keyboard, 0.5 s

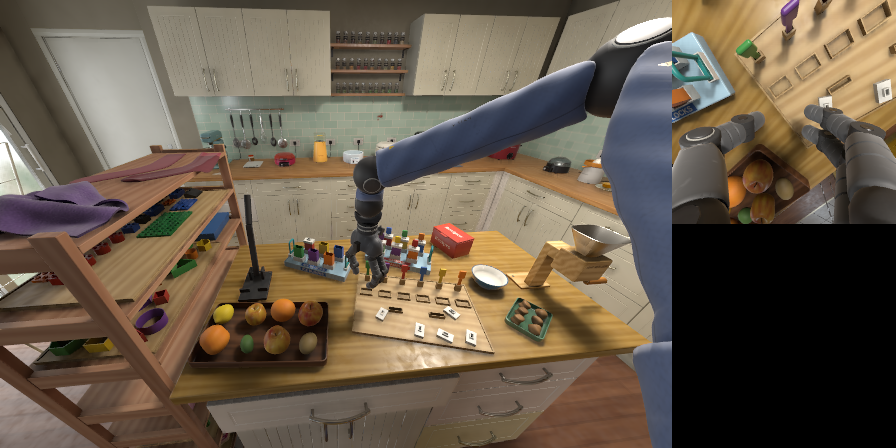R 92 520 564, 1 100 1, 66 0 -75, 51, tips 0 -37 176, 15 36 178, -15 36 178. Base. Head -5 30. Camera 640, 0 50 87, 100 0 0

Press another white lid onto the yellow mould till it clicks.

> d52 f57 s62 q12
